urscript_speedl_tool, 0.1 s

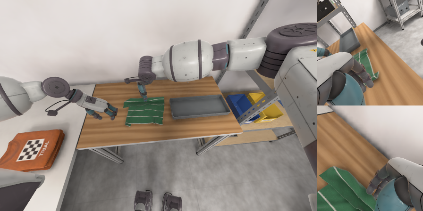R -93 551 454, 5 97 -24, -31 25 92, 42, tips 21 27 153, 30 89 154, 6 90 154. L -294 547 301, 0 100 0, -100 0 -7, 47, tips 21 -24 153, 30 -92 155, 6 -91 155. Camera 1432, 0 82 57, 100 0 0

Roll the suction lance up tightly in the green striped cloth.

speedl(in_tool([-0.005, -0.120, 0.040, -0.18, -0.15, -1.12]), a=5) # right
rq_move(165) # right
set_thumb([0.000, 0.000, 0.000]) # right
set_index([0.000, 0.000, 0.000]) # right
set_middle([0.000, 0.000, 0.000]) # right
speedl(in_tool([-0.006, -0.131, 0.023, 0.00, -0.03, 0.04]), a=5) # left
rq_move(155) # left
set_thumb([0.000, 0.000, 0.000]) # left
set_index([0.000, 0.000, 0.000]) # left
set_middle([0.000, 0.000, 0.000]) # left
